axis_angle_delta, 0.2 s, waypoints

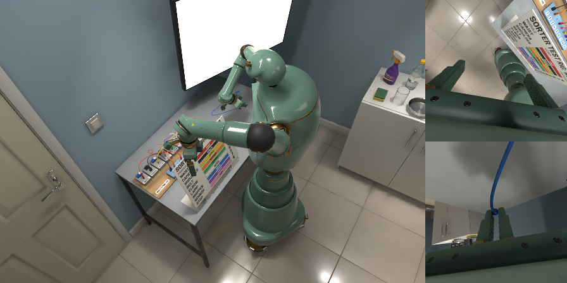R 152 -437 111, -57 -38 -73, 54 -84 1, 10. L 378 288 500, 0 0 -100, 0 -100 0, 110. Base. Camera 190 1005 1487, 9 -64 -77, -100 -3 -10

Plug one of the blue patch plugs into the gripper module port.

right position: -0.1 6.4 1.2; rotation: 0.37 -0.61 -0.70 10.7; gripper: 0.0
left position: 0.0 0.0 0.0
base: 0.0 0.0 0.0
